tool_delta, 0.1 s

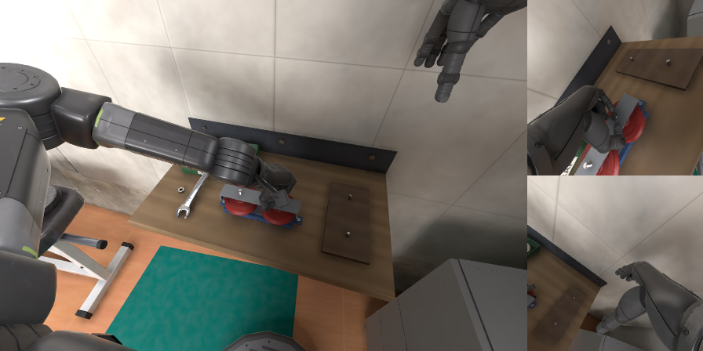R 248 151 342, 0 100 0, 24 0 97, 96, tips 15 -12 123, 21 106 124, 4 106 125, -13 107 122, -28 104 102. L 26 469 347, 0 100 0, -73 0 -69, 16, tips 18 -25 107, 17 -68 108, 7 -44 74, -10 -40 66, -21 -39 60. Base. Head 14 46. Camera 1414, -1 73 68, 100 2 0

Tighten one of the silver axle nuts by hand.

R498500500 L500499499501499441499t500500499i500500500m500500500r500499500l500500500 B500500500
